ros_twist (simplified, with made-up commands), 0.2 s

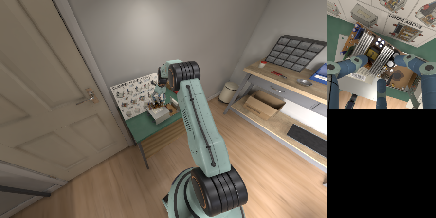R 636 -198 152, 17 9 -98, -19 -97 -12, 51, tips 0 -35 147, 29 17 147, -29 17 147. Base. Camera 35 165 769, 56 -39 -73, -57 -82 0

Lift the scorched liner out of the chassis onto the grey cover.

twist: {linear: {x: -0.024, y: -0.068, z: 0.064}, angular: {x: -0.24, y: 0.05, z: 0.60}}
gripper: {position: 0.074}
thumb: {thumb_x: 0.000, thumb_y: -0.009, thumb_z: 0.000}
index: {index_x: 0.008, index_y: 0.003, index_z: 0.000}
middle: {middle_x: -0.009, middle_y: 0.006, middle_z: 0.000}
cmd_vel: {linear: {x: 0.000, y: 0.000}, angular: {z: 0.00}}
